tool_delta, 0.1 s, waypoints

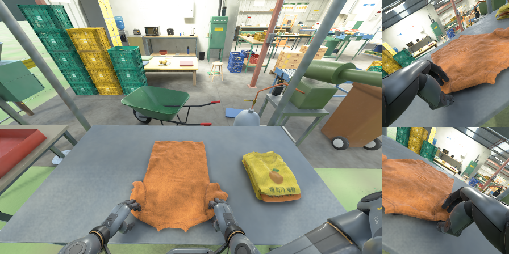R 93 635 152, -19 96 21, -2 -22 97, 37, tips 17 20 123, 26 73 125, 6 73 125, -15 73 121. L -236 636 145, 20 96 18, -11 21 -97, 37, tips 17 -20 123, 26 -73 124, 6 -73 124, -15 -73 121. Base. Head 0 42. Camera 671, 0 67 74, 100 0 0

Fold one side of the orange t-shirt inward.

R492502488499500501501t500500500i500500500m500500500r500499500 L492499489500500500499t500500500i500499500m500499500r500500500 B500500500
